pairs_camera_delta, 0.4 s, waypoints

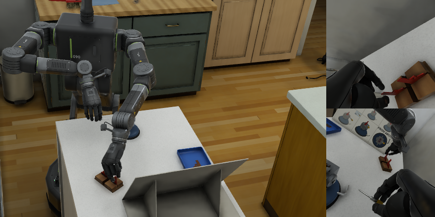R -290 39 2055, 7 89 46, 33 41 -85, 7, tips 15 35 125, 21 56 126, 4 57 125, -12 51 122, -28 53 110. L -187 268 1817, 22 92 34, 58 -40 71, 5, tips 15 -32 125, 16 -61 126, 6 -43 74, -10 -40 66, -22 -39 60. Base. Camera 1339, 8 -81 -57

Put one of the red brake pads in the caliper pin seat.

R: position x=+0 y=+0 z=+0 grip=-7 thumb thumb_x=-1 thumb_y=+8 thumb_z=-2 index index_x=+0 index_y=-3 index_z=-2 middle middle_x=+1 middle_y=-5 middle_z=-2 ring ring_x=+0 ring_y=+0 ring_z=+0 little little_x=+0 little_y=+0 little_z=+0 | L: position x=+0 y=+1 z=+0 rotation rx=+0.3 ry=-0.2 rz=-0.4 grip=-5 thumb thumb_x=+0 thumb_y=-5 thumb_z=+0 index index_x=+1 index_y=+6 index_z=+0 middle middle_x=+0 middle_y=+0 middle_z=+1 ring ring_x=+0 ring_y=+0 ring_z=+0 little little_x=+0 little_y=+0 little_z=+0 | base forward=+0 left=+0 turn_left=+0.0
